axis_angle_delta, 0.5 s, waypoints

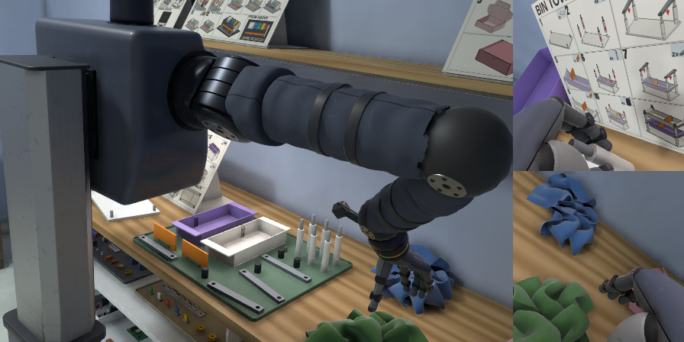R 359 -403 152, 0 0 -100, 98 -19 0, 96, tips 15 -12 123, 21 106 124, 4 106 125, -13 107 122, -28 104 102. L 523 552 148, 3 3 -100, -74 -67 -4, 9, tips 15 -35 124, 24 -60 125, 6 -59 125, -10 -43 56, -22 -42 51. Base. Camera -450 -694 653, 74 60 -31, 65 -76 8

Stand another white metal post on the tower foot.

right position: 0.0 0.0 0.0
left position: 2.1 14.1 -0.7; rotation: 0.07 -0.02 1.00 15.6; gripper: 0.0; thumb: 0.2 -1.6 -0.5; index: -0.2 0.9 -0.3; middle: 0.0 0.7 -0.3; ring: 0.0 0.0 0.0; little: 0.0 0.0 0.0
base: 0.0 0.0 0.0
